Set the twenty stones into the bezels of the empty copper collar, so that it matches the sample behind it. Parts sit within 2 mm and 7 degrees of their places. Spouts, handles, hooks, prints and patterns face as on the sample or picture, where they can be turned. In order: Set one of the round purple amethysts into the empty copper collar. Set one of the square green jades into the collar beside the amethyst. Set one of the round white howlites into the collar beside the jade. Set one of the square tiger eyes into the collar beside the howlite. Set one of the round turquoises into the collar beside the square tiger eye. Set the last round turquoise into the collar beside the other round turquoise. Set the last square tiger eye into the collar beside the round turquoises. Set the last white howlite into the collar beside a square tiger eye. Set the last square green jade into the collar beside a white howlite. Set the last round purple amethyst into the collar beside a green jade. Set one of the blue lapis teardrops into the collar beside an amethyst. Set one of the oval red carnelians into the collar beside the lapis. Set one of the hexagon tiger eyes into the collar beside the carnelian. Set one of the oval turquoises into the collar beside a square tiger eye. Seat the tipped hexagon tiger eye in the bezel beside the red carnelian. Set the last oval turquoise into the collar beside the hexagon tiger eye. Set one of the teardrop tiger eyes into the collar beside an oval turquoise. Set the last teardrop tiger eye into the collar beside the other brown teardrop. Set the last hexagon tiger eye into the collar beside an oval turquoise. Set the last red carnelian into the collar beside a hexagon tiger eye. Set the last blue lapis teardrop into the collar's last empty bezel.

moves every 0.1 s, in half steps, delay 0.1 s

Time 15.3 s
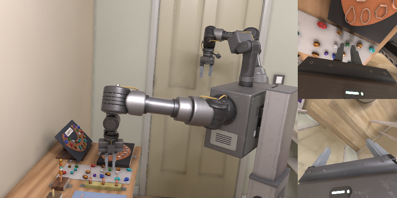C514 R599574740500600500438500421110e651508704 L470663577500600500599500514021e478569522

L500518500
L498514499
L500510500
hold
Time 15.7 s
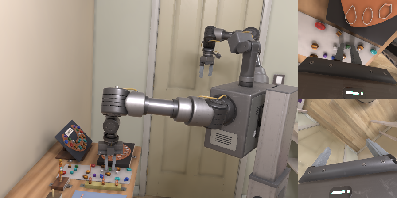C514 R599574740500600500438500421110e651508703 L469666577500600500599500514021e478570523

hold
hold
L500500500500500500479
hold
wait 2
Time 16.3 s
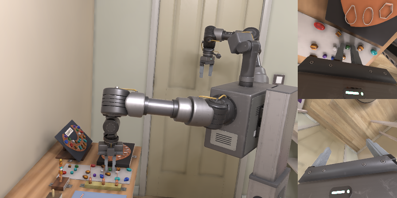C514 R599574740500600500438500421110e651508704 L469666577500600500599500514020e478571523

hold
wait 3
L501482498
L501464503
L499452526500488500500e501466521
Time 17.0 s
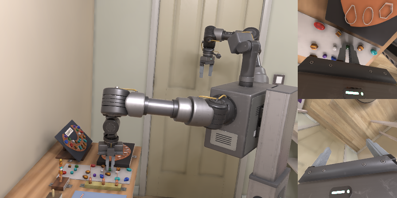C514 R599574740500600500438500421110e651508704 L470665577500600500599500514011e478570523

L498452555500476500500
L496460587498462499500
L495474607498454499500
L495486615500450500500
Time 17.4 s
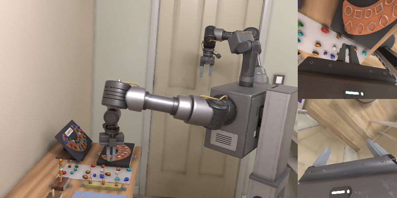C514 R599574740500600500438500421110e651508703 L469656586500600500596500529011e478565531

L497494616502450501500e509488615
L496496614502450501500e515490616
L494498613499450502500e520500614
L495500615500448500500
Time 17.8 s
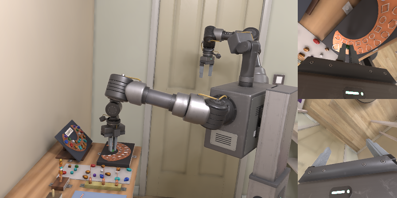C514 R599574740500600500438500421110e651508703 L468655609500600500580500559011e479563554

L495504615500450500500
L497508603502454501500
L497510585501462503500
L497510556501474503500
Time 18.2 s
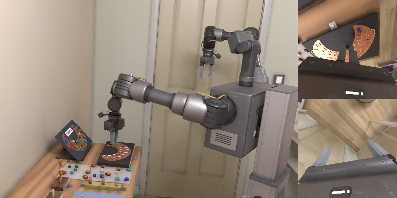C514 R599575740500600500438500421110e651508704 L468655632501600500556500583011e485567576

L499512535500484500500
L498512514
L498514504500498500500
hold
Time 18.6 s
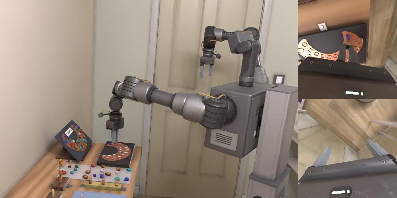C514 R599574740500600500438500421110e651508704 L467657640501600500544500590011e490570586

L501504498
hold
L500500500
hold
hold
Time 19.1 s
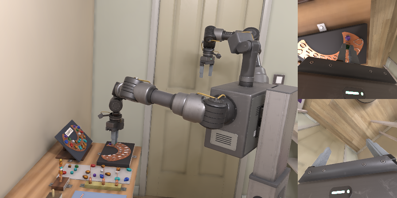C514 R599574740500600500438500421110e651508704 L467659640500600500544500590011e490571586

hold
L500502500
L500506500
L500510500
L500510500
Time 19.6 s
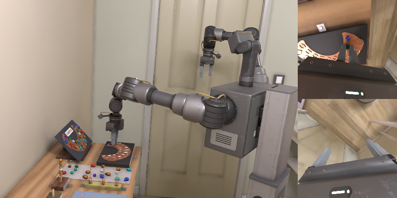C514 R599574740500600500438500421110e651508704 L467660640500600500544500590011e490572587

L500510500
L500508500
L500506500
hold
